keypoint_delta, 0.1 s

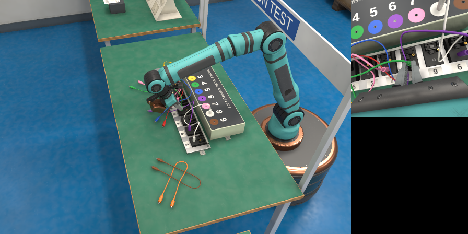R 20 1106 1130, 52 84 15, 27 0 -96, 12. Base. Camera 1962, 0 72 69, 100 0 0

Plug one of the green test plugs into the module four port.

R499510500501502489495502511 B500500500
